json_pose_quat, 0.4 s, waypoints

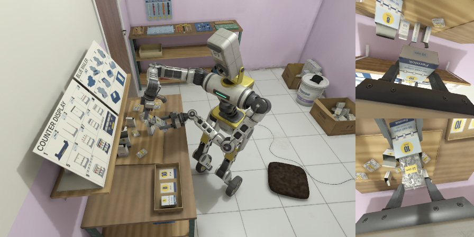R 485 -271 285, 28 -20 -94, 57 82 0, 55. L 417 -223 183, 81 -57 -17, 57 82 0, 67. Base. Camera 965 527 1104, -49 -53 -69, -70 71 -4
{"right": {"position": [0.485, -0.271, 0.285], "rotation": [0.164, 0.296, 0.939, -0.052], "gripper": 0.055}, "left": {"position": [0.417, -0.223, 0.183], "rotation": [0.613, 0.230, 0.730, -0.194], "gripper": 0.067}, "base": [0.000, 0.000, 0.000]}

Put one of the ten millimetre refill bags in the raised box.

{"right": {"position": [0.460, -0.254, 0.249], "gripper": 0.053}, "left": {"position": [0.417, -0.222, 0.184], "gripper": 0.064}}
